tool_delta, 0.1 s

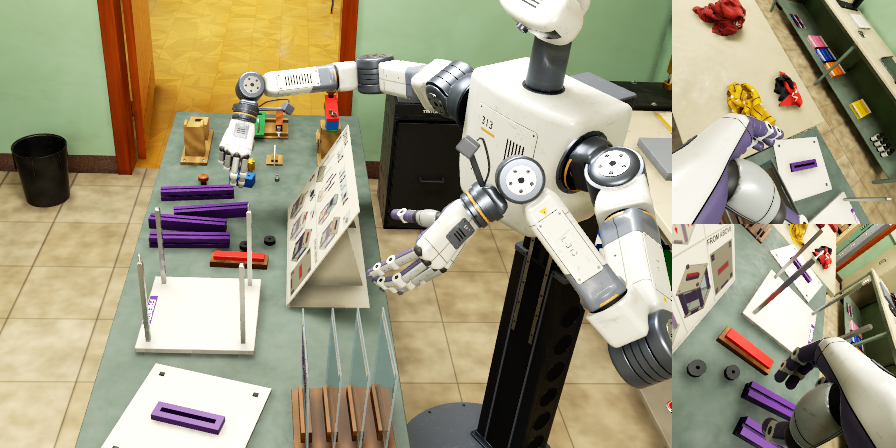R -194 962 1678, -14 99 1, -7 0 -100, 40, tips 15 19 124, 24 74 126, 6 74 125, -10 40 66, -22 39 59. L 111 670 979, -73 49 47, 30 -39 87, 96, tips 15 12 123, 21 -106 124, 4 -106 125, -13 -107 122, -28 -104 102. Base. Camera 1134, 3 54 84, 100 -5 0

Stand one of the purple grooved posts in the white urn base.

R500501510499502500501t500500500i500500500m500500500r500500500l500500500 L500500500 B500500500
